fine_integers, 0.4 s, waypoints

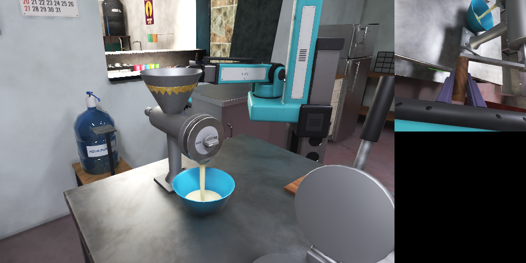R 468 552 97, -4 70 -71, 59 59 55, 26. Camera 242 1463 445, 14 -92 -36, -99 -14 -1
46845,55250,9722,-8099,-25529,-10351,2579

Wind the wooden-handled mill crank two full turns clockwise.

45518,53823,21073,-8018,-25444,-10433,1552
